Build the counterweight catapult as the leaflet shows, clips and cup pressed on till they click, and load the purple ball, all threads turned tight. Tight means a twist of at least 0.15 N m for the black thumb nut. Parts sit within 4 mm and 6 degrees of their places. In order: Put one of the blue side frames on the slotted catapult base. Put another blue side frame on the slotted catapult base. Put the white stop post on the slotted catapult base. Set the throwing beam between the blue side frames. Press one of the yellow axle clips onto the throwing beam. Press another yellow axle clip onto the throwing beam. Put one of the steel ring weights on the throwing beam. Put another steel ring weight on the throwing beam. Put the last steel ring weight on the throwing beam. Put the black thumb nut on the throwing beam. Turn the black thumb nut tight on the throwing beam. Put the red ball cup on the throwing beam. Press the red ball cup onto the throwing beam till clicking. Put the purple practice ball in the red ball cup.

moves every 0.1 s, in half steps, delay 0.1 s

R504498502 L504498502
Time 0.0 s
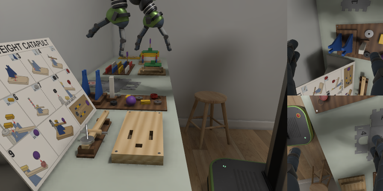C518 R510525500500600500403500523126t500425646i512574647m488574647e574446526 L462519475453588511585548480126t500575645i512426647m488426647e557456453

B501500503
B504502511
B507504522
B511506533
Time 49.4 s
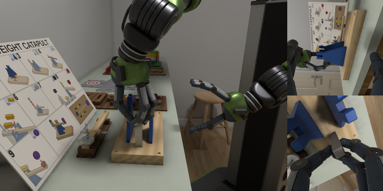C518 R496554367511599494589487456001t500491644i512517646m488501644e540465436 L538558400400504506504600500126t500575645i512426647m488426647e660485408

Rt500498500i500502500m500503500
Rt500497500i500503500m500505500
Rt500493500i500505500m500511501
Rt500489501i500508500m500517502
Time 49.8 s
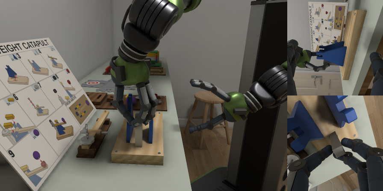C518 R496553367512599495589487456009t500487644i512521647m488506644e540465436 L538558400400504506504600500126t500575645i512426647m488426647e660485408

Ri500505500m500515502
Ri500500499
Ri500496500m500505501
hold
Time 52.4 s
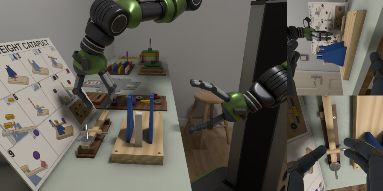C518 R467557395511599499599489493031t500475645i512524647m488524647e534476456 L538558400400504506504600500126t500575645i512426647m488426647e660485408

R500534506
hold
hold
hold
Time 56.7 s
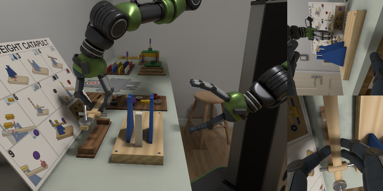C518 R467550395510599499599490493011t500486644i512515646m488515646e536477457 L538558400400504506504600500126t500575645i512426647m488426647e660485408

R531372498
R567404496
R600442494
R627472492
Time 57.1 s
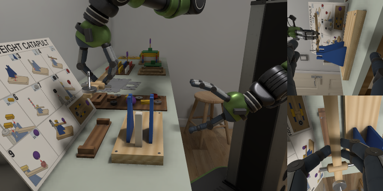C518 R475534394510599499599490493011t500486644i512515646m488515646e541480460 L538558400400504506504600500126t500575645i512426647m488426647e660485408

R634490491
R622506493
R603520493
R569530496
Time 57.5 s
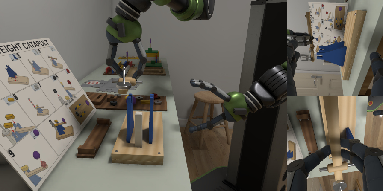C518 R494533393510600499599490493011t500486644i512515646m488515646e551484465 L538558400400504506504600500126t500575645i512426647m488426647e660485408

R538534498
R515526500
hold
hold
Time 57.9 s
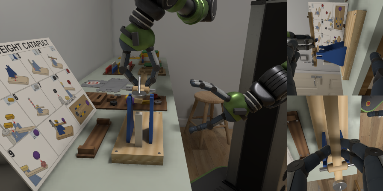C518 R499538392510599500599490493011t500486644i512515646m488515646e553485467 L538558400400504506504600500126t500575645i512426647m488426647e660485408

hold
hold
Rt500525486i500476488m500476488
hold
R501498503
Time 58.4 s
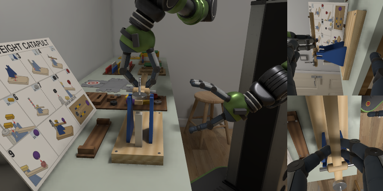C518 R499538392510599500599490493011t500486644i512514646m488515646e553485467 L538558400400504506504600500126t500575645i512426647m488426647e660485408

hold
hold
R500498504496500500500
R500500504490502498500
R500502506488502497500
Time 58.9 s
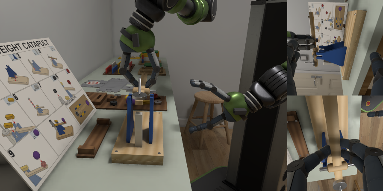C518 R499538393511599498599489493011t500486644i512514646m488515646e553485468 L538558400400504506504600500126t500575645i512426647m488426647e660485408

R500502504490502498500
R499504502
R502508501
R502512501
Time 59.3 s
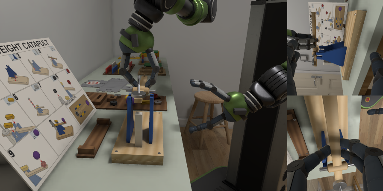C518 R499539393512599494599488493011t500486644i512514646m488515646e554486469 L538558400400504506504600500126t500575645i512426647m488426647e660485408

R501514503
R501514503
R501514503
R501514503
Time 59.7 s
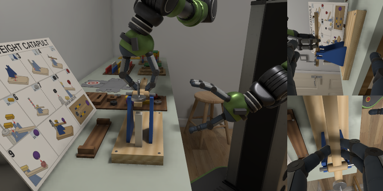C518 R499542393512599494599488493011t500486644i512514646m488515646e554486469 L538558400400504506504600500126t500575645i512426647m488426647e660485408

R501514503
R502514501
R502516501
R502516501
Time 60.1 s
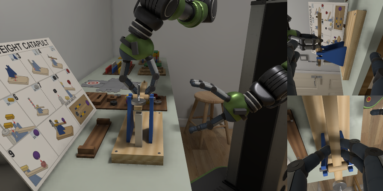C518 R499544393512599494599488493011t500486644i512514646m488515646e554486469 L538558400400504506504600500126t500575645i512426647m488426647e660485408

R501514503
R501512503
hold
hold
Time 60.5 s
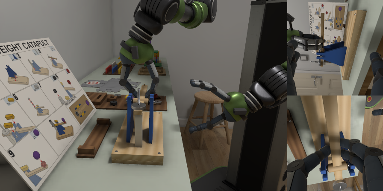C518 R499547393512599494599488493011t500486644i512514646m488515646e554486469 L538558400400504506504600500126t500575645i512426647m488426647e660485408

hold
Rt500523489i500478490m500478490
Rt500511496i500490496m500490496
Rt500499500i500501500m500501500
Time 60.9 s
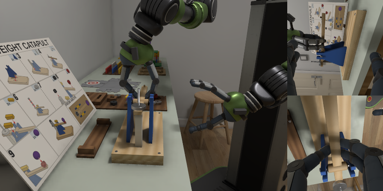C518 R499547393512599494599488493012t500485644i512514646m488515646e554486470 L538558400400504506504600500126t500575645i512426647m488426647e660485408

Rt500499500i500502500m500502500
Rt500498500i500503500m500503500
R501500503t500497500i500503500m500503500
Rt500494500i500505500m500505500
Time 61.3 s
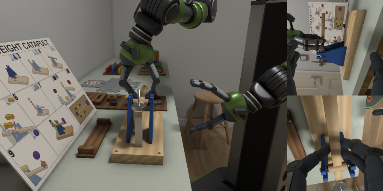C518 R499547393512599494599488493018t500482644i512518646m488518646e554486470 L538558400400504506504600500126t500575645i512426647m488426647e660485408

Ri500505500
Rt500496501
Rm500502500
hold
Rt500499500
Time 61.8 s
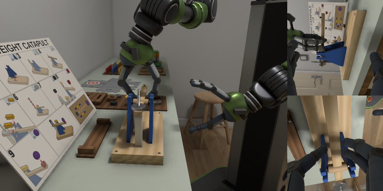C518 R499547393512599494599488493029t500476645i512523646m488523646e554486470 L538558400400504506504600500126t500575645i512426647m488426647e660485408

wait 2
R502478501
R500456506t500502500i500498500m500498500
R500432526t500507498i500495499m500495499
R499424554502502501500t500502500i500498500m500498500
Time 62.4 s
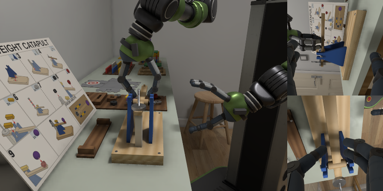C518 R499542394512599494599488493026t500478645i512521646m488521646e554486470 L538558400400504506504600500126t500575645i512426647m488426647e660485408

R499442591t500509497i500493498m500493498
R496470622504504502500t500498501i500501501m500501501
R495498641504504502500
R495512647504504502500m500503501
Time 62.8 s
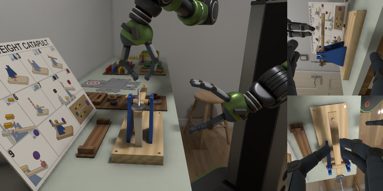C518 R498535410511599495599489491022t500480645i512519646m488519646e559489481 L538558400400504507504600500126t500575645i512426647m488426647e660485408

R492522648503504503500
R487528644503504503500
R480538641505504504500
R471546637506504502500
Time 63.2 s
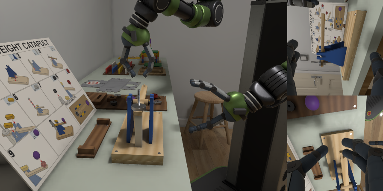C518 R496539433509599496599490489025t500479645i512520647m488521647e569490494 L538558400400504506504600500126t500575645i512426647m488426647e660485408

R464554632506504502500
R460558631503504503500
R458562630503506503500
R458564626503504503500
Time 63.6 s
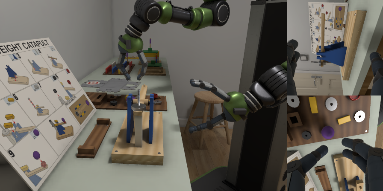C518 R489548453508600497599491486025t500479645i512520647m488521647e575489497 L538558400400504506504600500126t500575645i512426647m488426647e660485408

R464568606503504503500
R471572583503502503500
R484566554
R492556529
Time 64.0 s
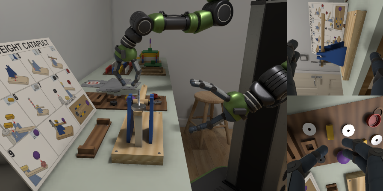C518 R484559468507600498599492485025t500478645i512520647m488521647e577489496 L538558400400504506504600500126t500575645i512426647m488426647e660485408

R498536510
hold
hold
R502500501
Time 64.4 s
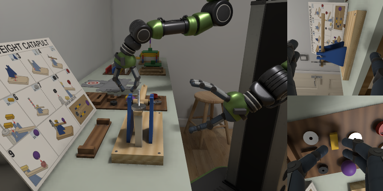C518 R483564469507600499599493485025t500478645i512520647m488521647e576489496 L538558400400504506504600500126t500575645i512426647m488426647e660485408

hold
hold
R502516501
R500532500502498501500
R500544500
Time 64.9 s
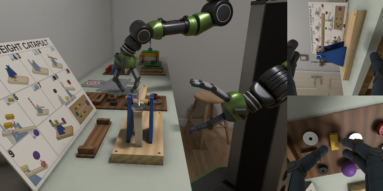C518 R483566469507600499599493485025t500478645i512520647m488521647e576489495 L538558400400504506504600500126t500575645i512426647m488426647e660485408

R500544500
R502532501500498500500
hold
hold
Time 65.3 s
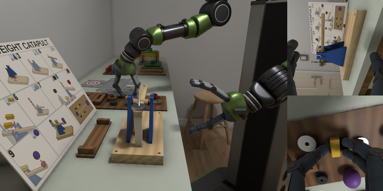C518 R483572469507600500599493486025t500479645i512520647m488521647e574489495 L538558400400504506504600500126t500575645i512426647m488426647e660485408

Rt500503500i500495500m500496500
Rt500504500m500495500
Rt500504500i500495500m500495500
Rt500504500i500494500m500495500
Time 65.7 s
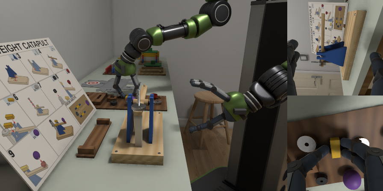C518 R483572469507600499599493486017t500482645i512516647m488517647e575489495 L538558400400504506504600500126t500575645i512426647m488426647e660485408

Rt500504500i500495500m500495500
Rt500499500i500497500m500495500
Rt500509497i500493497m500493498
Rt500526486i500479490m500480490
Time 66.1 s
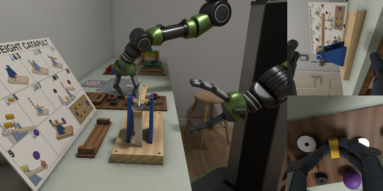C518 R483572469507600499599493486014t500483645i512513647m488513647e575489495 L538558400400504506504600500126t500575645i512426647m488426647e660485408

Rt500540472i500468481m500469481
Rt500541469i500465478m500466479
Rt500539471i500464478m500465479
Rt500538473i500464477m500465478
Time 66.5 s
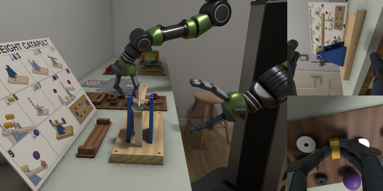C518 R483572469507600499599493486009t500487643i512513647m488513646e575489495 L538558400400504506504600500126t500575645i512426647m488426647e660485408

hold
hold
R502478501
R501454498
R502420494
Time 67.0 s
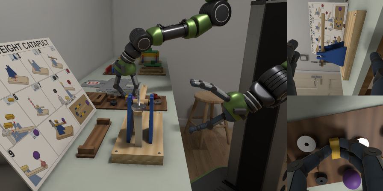C518 R483569469507600499599493486009t500487643i512513646m488513646e575489495 L538558400400504506504600500126t500575645i512426647m488426647e660485408

R503398482
R507392453498498504500
R510398420498498506500
R513410392497498507500
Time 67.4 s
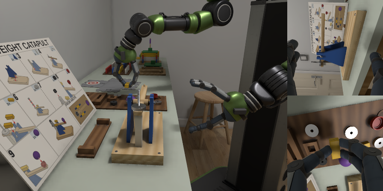C518 R484554464505600499599495487009t500487643i512513646m488513646e577489497 L538558400400504506504600500126t500575645i512426647m488426647e660485408

R514420378496496509500
R515424372496496509500
R516428370496496509500
R515434365496496509500
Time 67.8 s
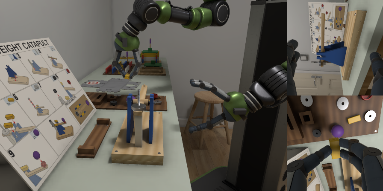C518 R486542444500600498599500489009t500487643i512513646m488513646e572489496 L538558400400504506504600500126t500575645i512426647m488426647e660485408

R516442364496496509500t500537474i500463477m500464477
R516454359496496509500
R517468355497498507500
R516480353497498507500
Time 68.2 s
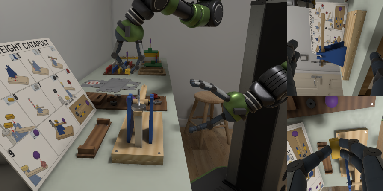C518 R488534422495600496599505491009t500487643i512513647m488513646e564489488 L538558400400504506504600500126t500575645i512426647m488426647e660485408

R517486351495498507500
R517490351495496507500
R517494355495496507500
R516502368
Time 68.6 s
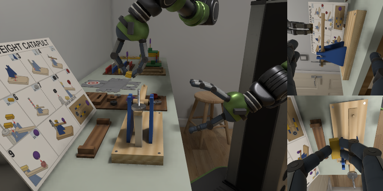C518 R491532398491599494599508492009t500487643i512513647m488513646e557487474 L538558400400504506504600500126t500575645i512426647m488426647e660485408

R515510387498498506500
R511522422
R505530457
R502526486
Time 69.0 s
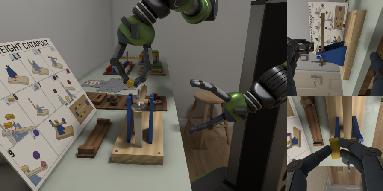C518 R493535383489599494599511493009t500487643i512513647m488513646e554484464 L538558400400504506504600500126t500575645i512426647m488426647e660485408

Rt500537475i500463476
hold
R501500503
hold
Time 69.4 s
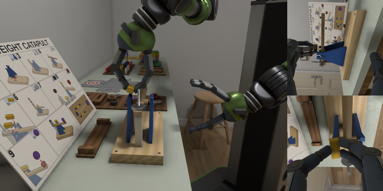C518 R493537383489599493599511493009t500487643i512513646m488513646e554484463 L538558400400504506504600500126t500575645i512426647m488426647e660485408

hold
R502502501
R504506502500498500500
R503510503498496499500
R503510503
R501508503
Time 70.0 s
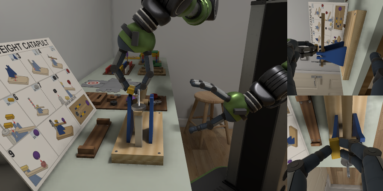C518 R493538383489599493599510494009t500487643i512513646m488513646e554484464 L538558400400504506504600500126t500575645i512426647m488426647e660485408

R498504499t500537476m500463476
R496502498
hold
R496498498
